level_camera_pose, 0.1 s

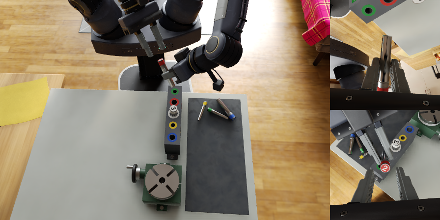R -57 619 544, 38 77 -52, -79 -2 -61, 34. L -20 679 499, -61 75 26, -60 -22 -77, 16. Camera 874, -4 88 48, 100 5 0
R486655386538577448421498439034 L495670375439575526440478423016

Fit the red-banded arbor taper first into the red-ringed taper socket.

R486656385 L495670375439575526440478423000
